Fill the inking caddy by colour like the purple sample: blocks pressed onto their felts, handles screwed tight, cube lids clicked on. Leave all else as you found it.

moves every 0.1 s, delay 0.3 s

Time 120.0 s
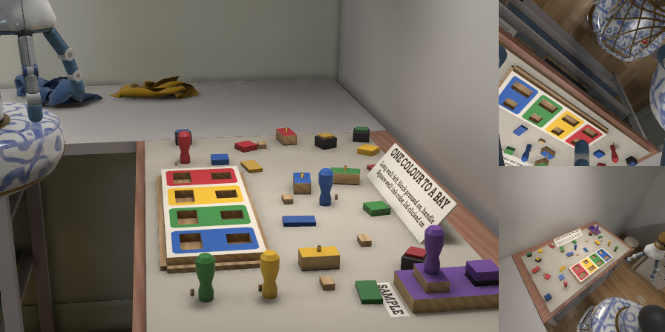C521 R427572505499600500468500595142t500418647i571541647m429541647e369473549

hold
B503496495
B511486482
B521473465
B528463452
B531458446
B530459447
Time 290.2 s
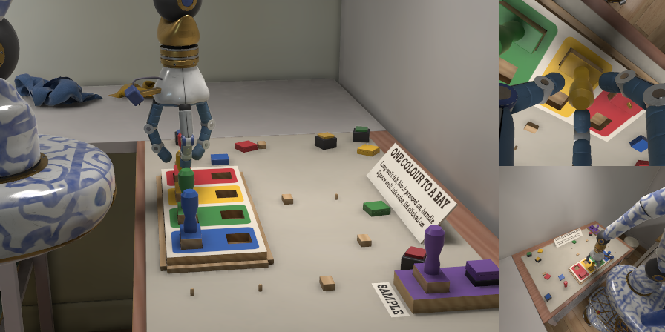C521 R474608545498600500471500596038t500473647i524513647m477513646e435476524

R501500500500446500500t500503500i497499500m502499500
R501500500500445500500t500509500i493496500m507496500
R500500500500447500500t500512500i490494500m510494500
R500500500500456500500t500504500i497498500m503498500
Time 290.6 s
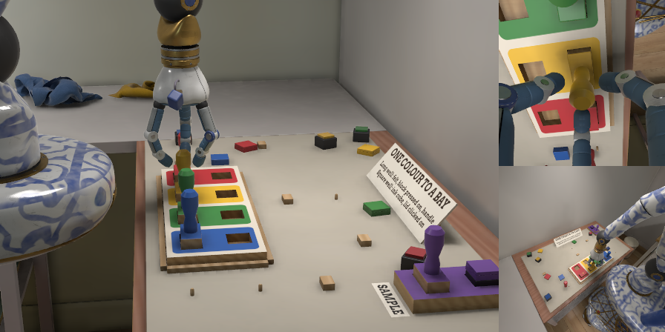C521 R474608545498600500411498545038t500473647i524513647m477514646e437476521

R500500500500467500500t500505498i493496497m506497497
R500500500500481500500t500508496i490494494m510495494
Rt500511495i486492493m514493493
hold
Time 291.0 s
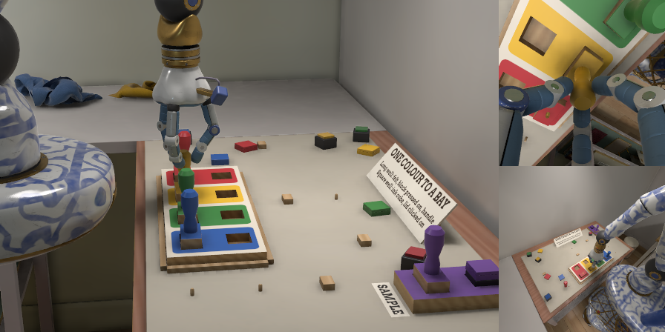C521 R474607546498600500404498473022t500482647i517510647m483509647e439476518

hold
R500502500500500500500
R500504500500502500500
R500503500500512500500e504502499
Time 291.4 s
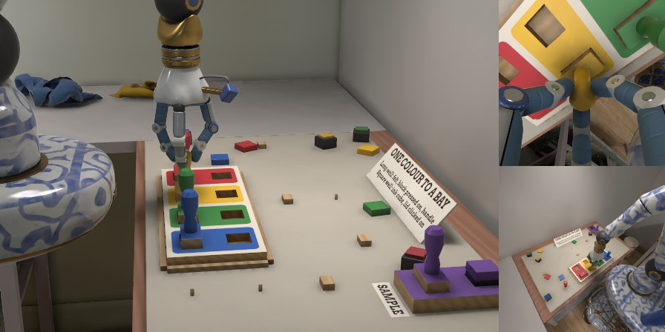C521 R474608546498600500410498457019t500483646i515509646m484509645e439477517

R500503500500525500500
R500502499500540500500
R500502499500550500500
R500503499500554500500
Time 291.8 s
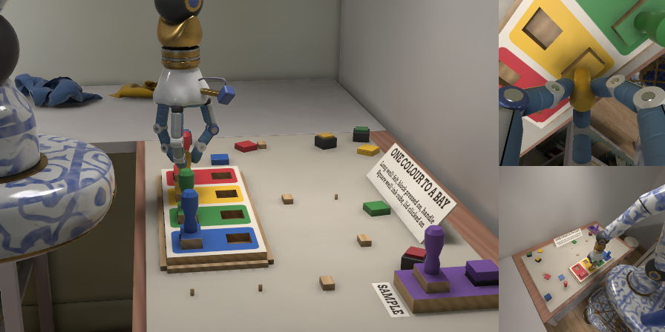C521 R474608546498600500405498468019t500483646i515509646m484509645e440477517

R500502500500556500500
R500502500500556500500
R500503500500556500500
R499502500500556500500
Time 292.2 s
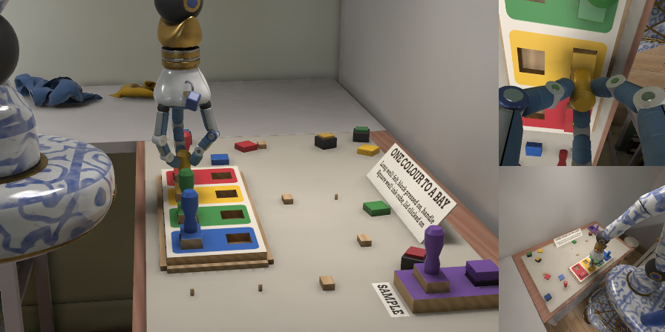C521 R474608545498600500407498537019t500483646i515509646m484509645e438477519

R499502500500556500500
R500503500500556500500
R500502500500556500500
R500502500500556500500e496501512
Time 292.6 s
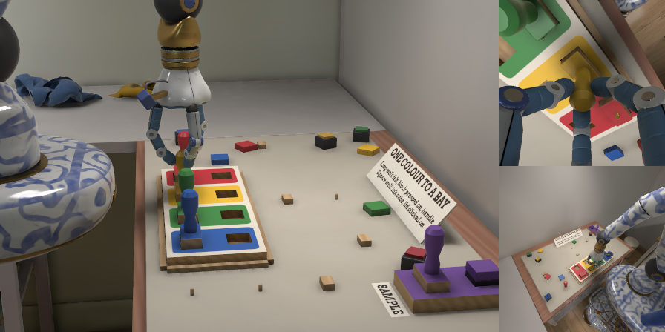C521 R474608545498600500463499593019t500483646i515509646m484509645e437476522

R500503500500556500500
R500502501500555500500
R500502501500556501500
R500503501500556501500
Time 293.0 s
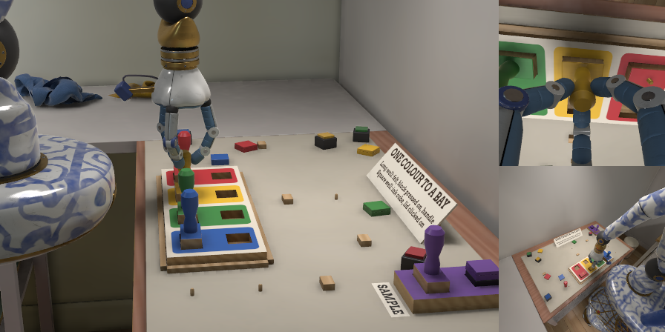C521 R474608545498600500541501591019t500483646i515509646m484509645e435476525

R500503501500556500500
R500502501500556500500
R500502500500555500500
R500503500500555500500m512493495
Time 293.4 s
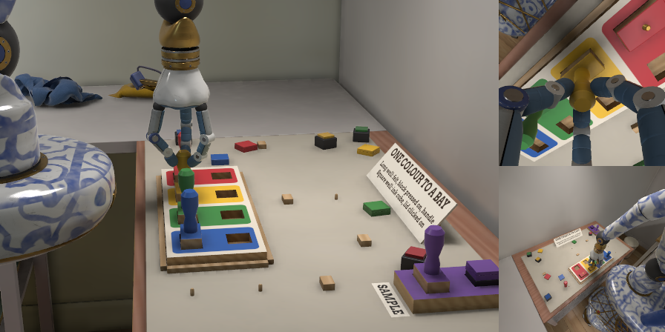C521 R474608545498600500595502532019t500483646i515509646m484509645e433477529

R500502501500556500500e495503514
R501502501500556501500
R501503500500556501500
R501503500499556501500
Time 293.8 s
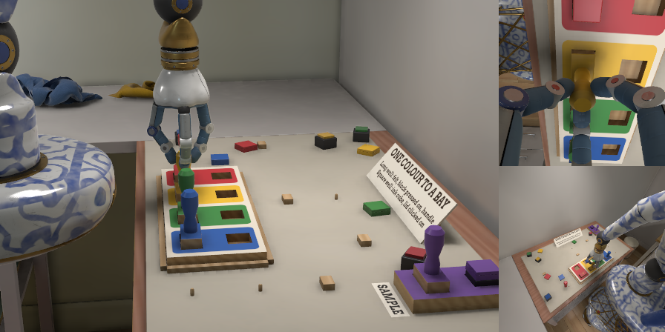C521 R474608545498600500589501455019t500483646i515509646m484509645e432477532

R500502500499556500500
R500503500499556500500
R500503500500555500500
R500502500500555501500
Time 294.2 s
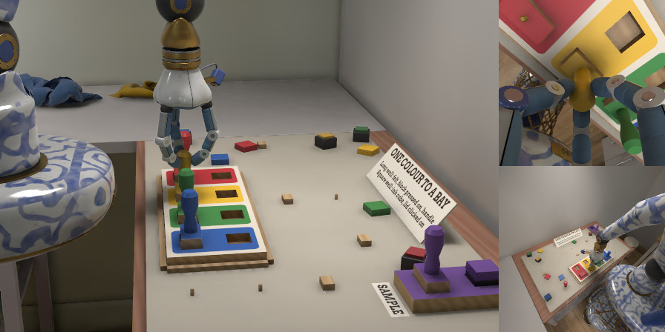C521 R474608545498600500528500404019t500483646i515509646m484509646e430478537

R500502500500556501500e492508520
R500503500499556501500
R500503500499554500500e489511525
R500502500499546500500
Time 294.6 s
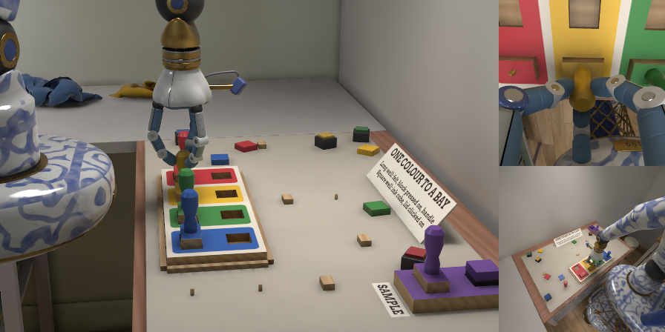C521 R474608545498600500451499413019t500483646i515509646m484509646e427479543

R500502500500535500500t500507497i490494496m509495496
R500500500500520500500t500502499i497498499m503498499
R500498500t500499500i501500500m499500500
R500498500t500499500i501501500m499501500
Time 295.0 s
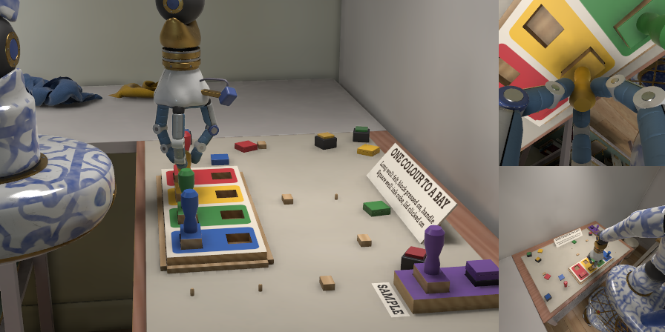C521 R474608545498600500406498466019t500483646i515509646m484509646e423483552

R500499500500498500500t500499500i501501500m499501500
R499500499500488500500t500498500i501501500m498501500
R500500500500475500500t500494500i505503500m495503500
R500500500500461500500t500493500i505503500m494503500
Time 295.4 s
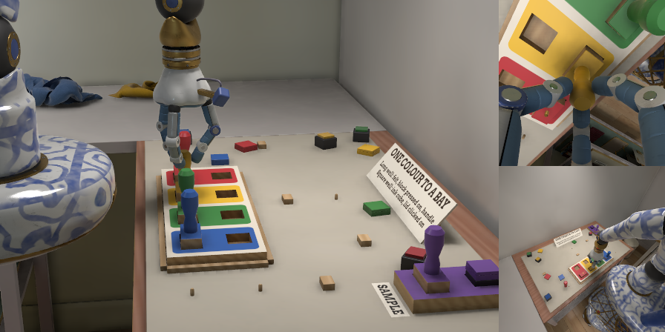C521 R474608545498600500403498477023t500481646i517510646m483510646e421484553

R500500500501451500500i505503500m496503500
R500499500501446499500t500497500
R501499500501445499500m499501500
R500500500500446499500
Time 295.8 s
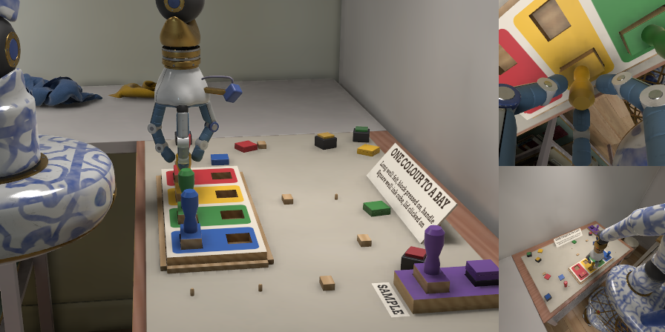C521 R474608545498600499422498438034t500475646i521512646m478512646e423482549

R500500500500445500500
R500500500500445500500
R500500500501446500500
R500499500501446500500
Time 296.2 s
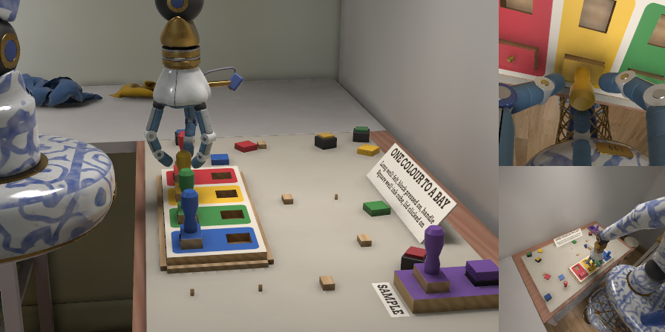C521 R474608545498600499491499400038t500473646i523514646m477513646e427479542

R500499500500446500500
R500500501500445499500
R499500500501445499500
R499500499501445500500
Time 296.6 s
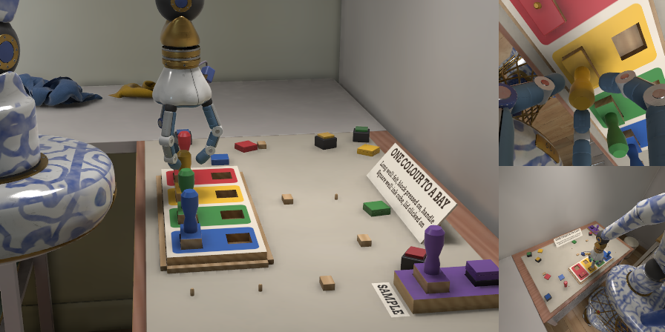C521 R474608545498600500565501424038t500473646i523514646m477514646e429478536

R500500499500445500500t500502500i498499500m502499500
R500500500500445500500t500507500i493496500m507496500
R500500500500447500500t500511500i490494500m510494500
R500500500500456500500t500506500i495497500m505497500
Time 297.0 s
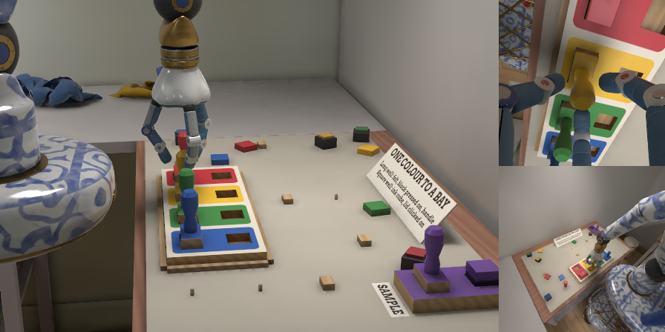C521 R474608545498600500600502496038t500473646i523514646m477514646e431477531

R500500500500467500500t500503499i495497498m505497498
R500499500500482500500t500506497i491494495m510495495
Rt500510495i487492493m514493493
R500500500500499500500
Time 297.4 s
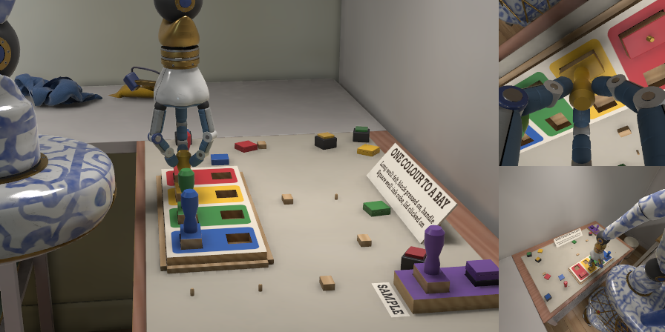C521 R474608545498600500579502561022t500481647i516510647m483509647e433476528

Ri489493494m512494494
hold
hold
R500502500
R500504500500502500500
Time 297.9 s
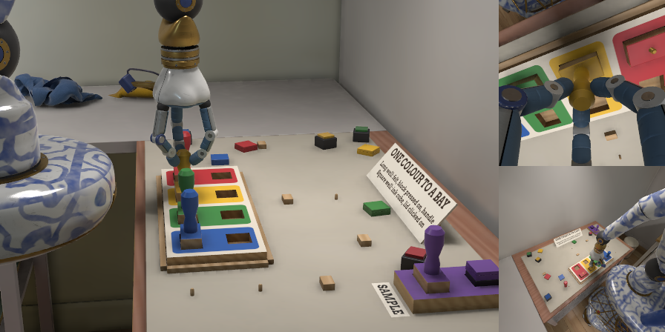C521 R474608545498600500572501570019t500482646i515509646m484508646e433476527

R500503500500510500500
R500503501500521500500e498502508
R500503501500533500500
R500502501500541500500
R500502500500544501500
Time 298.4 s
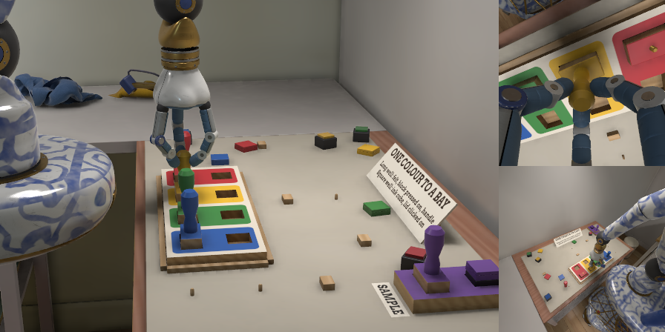C521 R474608545498600500576501565019t500482645i515509645m485509646e434477528

R500502500500546501500
R500502501500546500500
R500502501500545500500
R500502501500540500500
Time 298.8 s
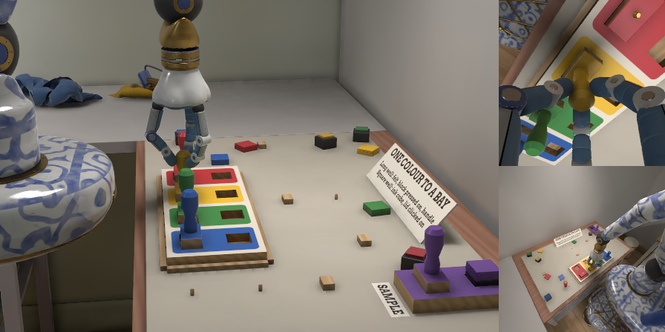C521 R474609545498600500599502516019t500482645i515508645m485509646e432477531

R500502500500535501500
R500502500500533501500e498503512
R501502501500533500500
R500502501499533500500
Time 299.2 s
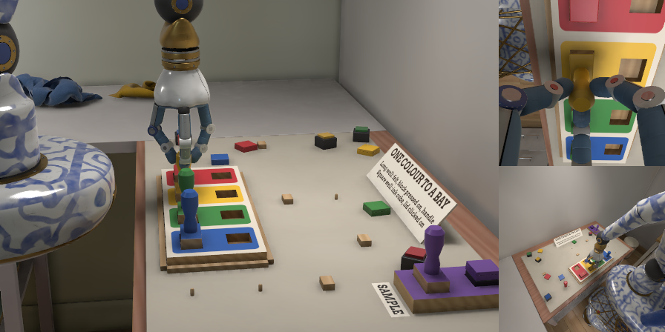C521 R474608545498600500589501455019t500482645i515508645m485509646e431477534

R500502500499533500500
R501502500500533500500
R500502500500533500500m510491494
R500502500500533500500i487497495m509490495
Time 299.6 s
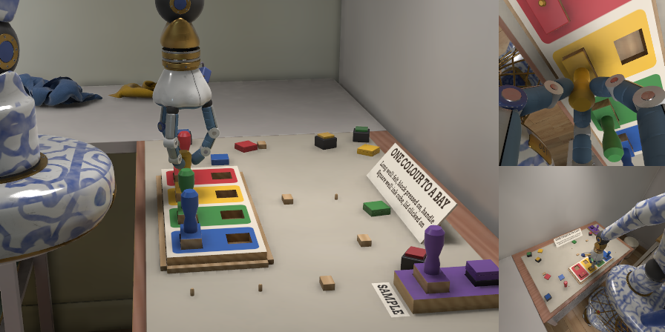C521 R474609545498600500558501419019t500482645i516508645m485509645e429478538

R500502500500531501500
R500500500500500500500i486499494m507489495
hold
hold
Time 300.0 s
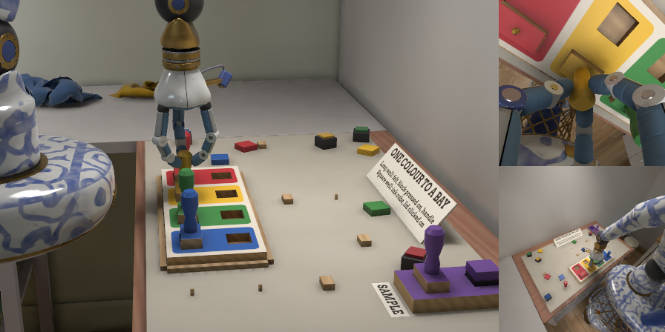C521 R474609545499600500515500401019t500482645i517506645m487511645e428479540

hold
hold
hold
R501502500t500512494i484495492m513487491
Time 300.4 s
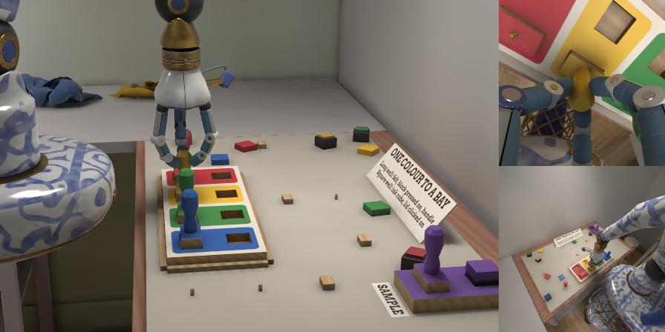C521 R474608545499600500515500401019t500482645i515508645m485510645e428479540

R501503500500501500500t500513494i483495492m514486491
R500503500500505500500
R500503500500510500500m514486491
R500503500500512500500
R501503500500512500500
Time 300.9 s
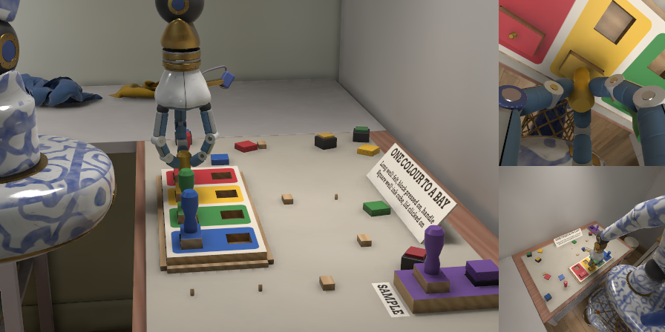C521 R474609545498600500515500401018t500483645i515507645m485509645e428479540

R501502500500510500500i481498492m512484491
R500500500500499500500
hold
hold
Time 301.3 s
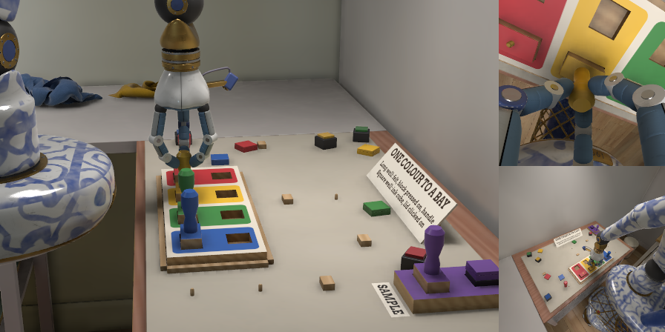C521 R474609545499600500500500400018t500483645i516506645m486510645e428479541

Ri480499492m511483491
hold
hold
R500502501500503500500i480500491m511482491
R500503501500505500500
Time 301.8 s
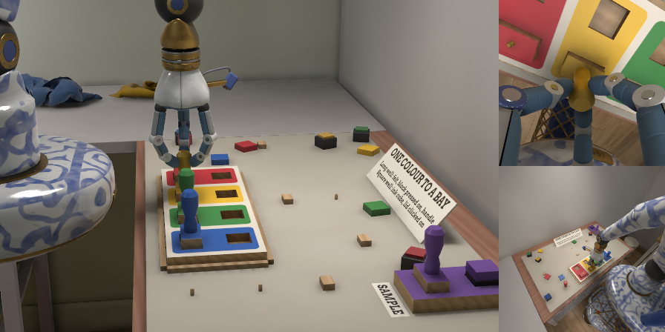C521 R474609545499600500502500400019t500482645i516506645m486510645e428479541

R500503501500506500500
R501503501500506500500i479501492m510481491
R500500500500499500500
hold
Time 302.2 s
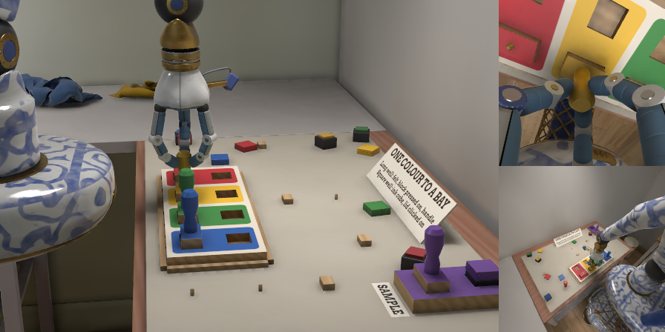C521 R474609545499600500498500400018t500483645i516506645m486510645e428479541

hold
Ri479502491
hold
R500501500500499500500
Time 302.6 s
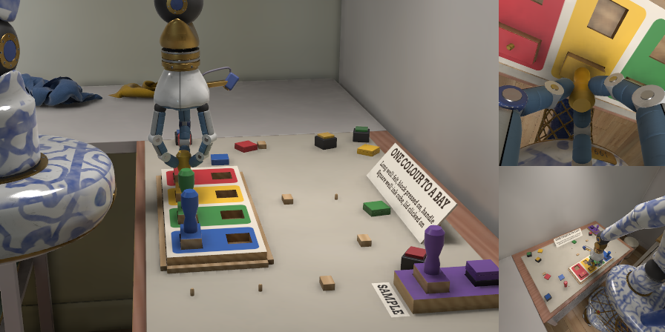C521 R474609545499600500499500400018t500483645i516507645m485509645e427479541

R500502500500494500500
R500503501500491500500t500509496i487499495m510491494
R500502501t500502499i497500499m502498499
R500501500t500499500i501500500m500501500
R500500500t500498500i502500500m500501500
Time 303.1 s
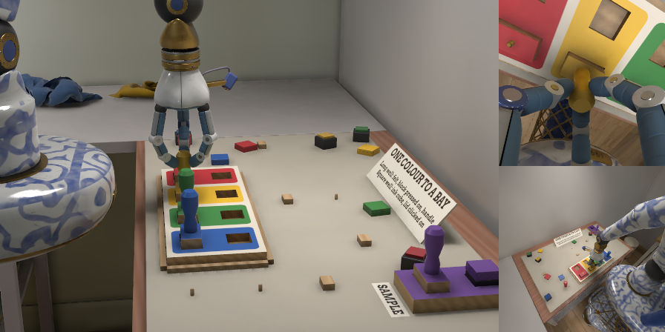C521 R474609545499600500505500400018t500483645i515507645m484508645e428479541

R500499500t500498500i502500500m499501500
Rt500497500i502501500m499501500
Rt500493500i506504500m495503500
Rt500493501i506505501m494503500
hold
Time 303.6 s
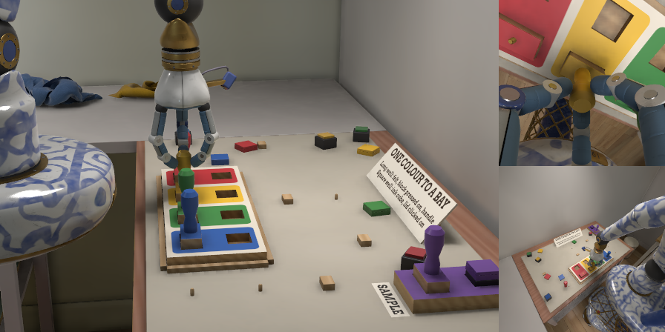C521 R474609545499600500508500400023t500481645i518508645m482510646e428479541

R500498500t500497501m497502501
R500491500
R500485502500496500500i500501500
R499480508500486500500
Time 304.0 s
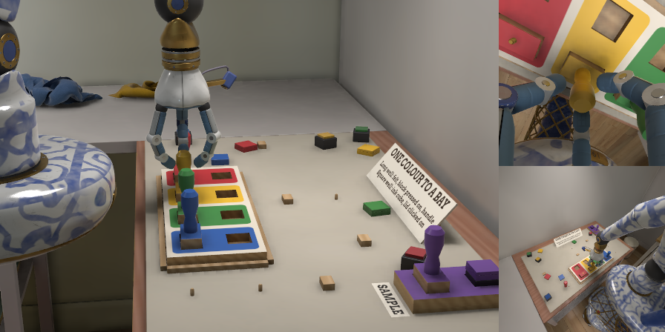C521 R474609545499600500508500400036t500474646i523512646m477513646e428479541

R498481516500475500500t500499500i501501500
R498487524500463500500
R498493529500456500500
R498497530500453500500
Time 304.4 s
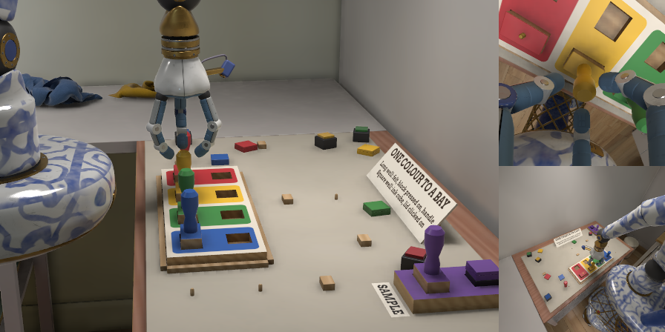C521 R474603547499600500516500401039t500473646i524513646m476514647e424477537

R497498530500452500500
R497500530501452500500
R498500532501452500500
R498501531501452500500
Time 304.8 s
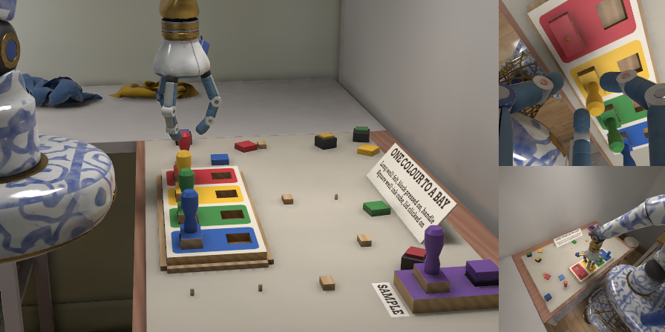C521 R474599558499600499570500429040t500472646i525514646m476514647e423476536

R498501531500452500500
R498502531500452500500
R498503531501452500500
R497504530501453500500e507508513
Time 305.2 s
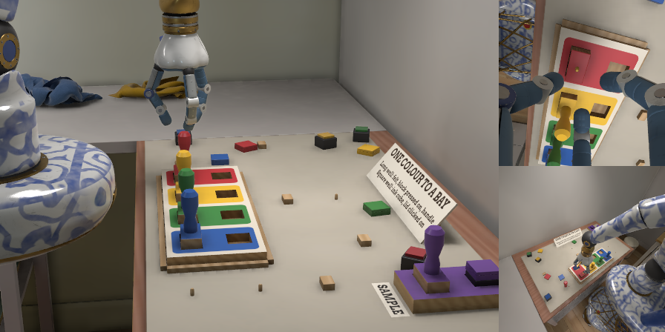C521 R473600571498600499600502491040t500472646i525514646m476514647e426478540

R498505530501453500500e507509514
R498507531501452500500
R498508530501453500500
R498510527501458500500
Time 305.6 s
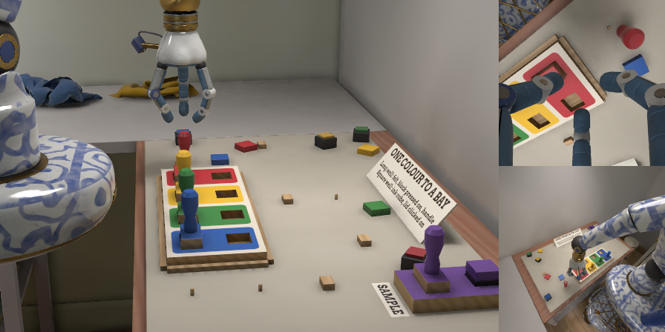C521 R472601584498600499581502558040t500472646i525514646m476514647e429481545

R498511523500464499500
R499512515500476499500
R499511508501486500500
R500506503
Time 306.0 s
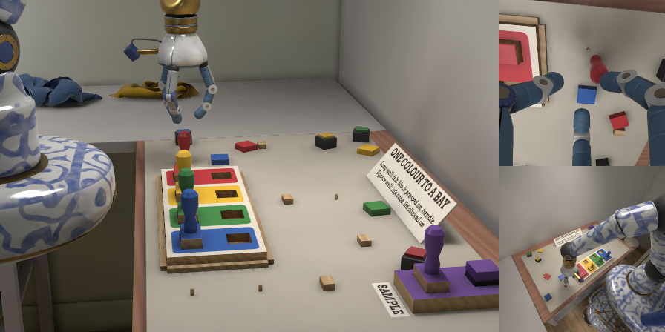C521 R471605597498600499527501596040t500472646i525514646m476514647e434486551

hold
hold
hold
hold
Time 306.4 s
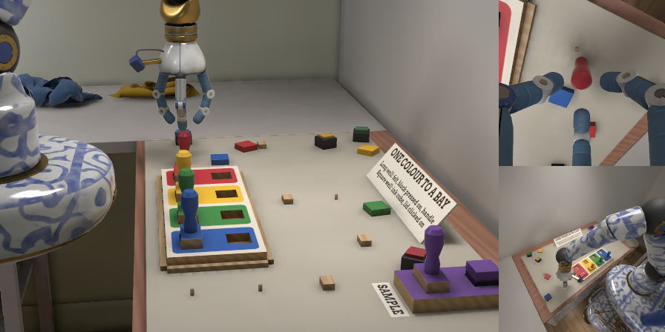C521 R471609602498600499502501600040t500472646i525514646m476514647e437489554

R500503500
R500508500499500500500
R500514500
R500517500500500499500t500503500i498499500m503498500
R500516499t500508500i493496500m508496500
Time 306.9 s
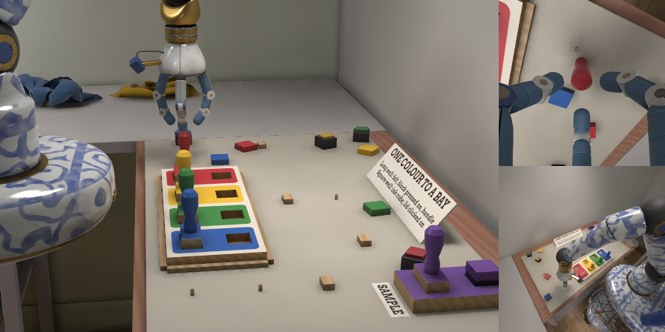C521 R471610601498600500503501600040t500472646i525514646m476514647e437489554

R500512500t500512500i490495500m510494500
R500507500t500507500i491495500m505497500
Rt500505500i496498500m505497499
Rt500501500
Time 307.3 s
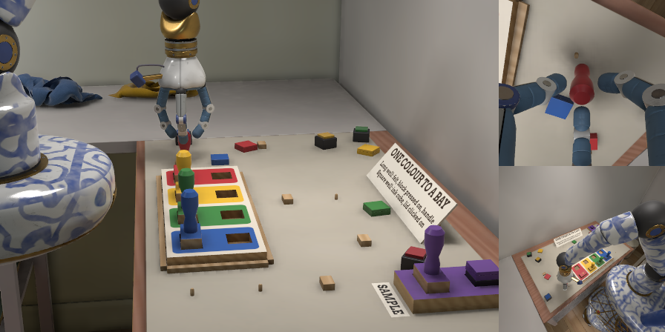C521 R471616601499600499503501600031t500477647i521512646m480512647e439492557

Rt500505498i495497497m508496496
Rt500509496i489494494m513493494
Rt500508496i491495495m511494495
Rm510494495
